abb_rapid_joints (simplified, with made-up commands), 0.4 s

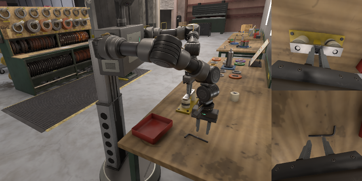R joints 95 24 -127 80 -56 11 67, 582 -260 61, -1 1 -100, -99 17 2, 35. L joints 93 12 -109 102 -71 -1 -17, 473 89 104, -1 0 -100, -29 -96 0, 15. Torso joints 854. Base. Camera 577 -1005 592, -38 83 -40, 92 39 -7
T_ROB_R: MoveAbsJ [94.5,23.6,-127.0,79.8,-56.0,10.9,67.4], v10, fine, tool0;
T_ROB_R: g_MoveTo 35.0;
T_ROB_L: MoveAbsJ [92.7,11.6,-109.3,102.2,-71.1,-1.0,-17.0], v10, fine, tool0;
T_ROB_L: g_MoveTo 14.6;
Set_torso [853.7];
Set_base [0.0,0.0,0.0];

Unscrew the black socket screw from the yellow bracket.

T_ROB_R: MoveAbsJ [94.9,22.9,-129.1,79.9,-54.1,11.2,16.9], v30, fine, tool0;
T_ROB_L: MoveAbsJ [92.8,11.3,-110.4,102.0,-70.1,-1.5,33.2], v20, fine, tool0;
T_ROB_L: g_MoveTo 0.0;
Set_torso [857.8];
